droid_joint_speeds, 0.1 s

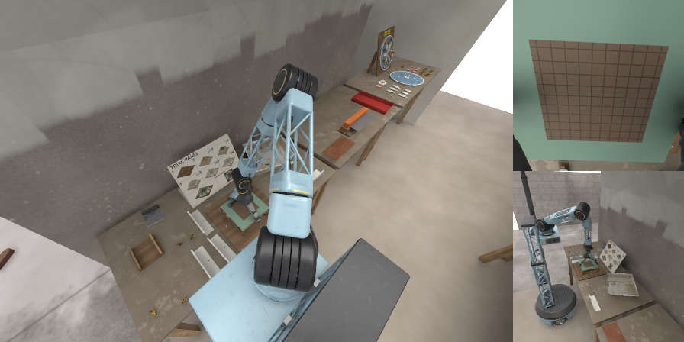R joints 52 63 28 128 74 -26 -110, 462 -187 72, 0 0 -100, 100 0 0, 152, tips 0 -112 162, 30 108 167, 0 108 166, -30 108 166. Torso joints 784. Base. Head -43 50. Camera -3 150 1081, 47 -44 -77, -68 -73 0

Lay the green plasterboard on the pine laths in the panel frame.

[0.03, 0.17, -0.03, -0.11, -0.21, 0.05, 0.06, 0.00, 0.000, 0.000, 0.000, 0.000, 0.000, 0.000, 0.000, 0.000, 0.000, 0.000, 0.000, 0.000, 0.001, 0.000, 0.000, 0.00, 0.00, 0.00]
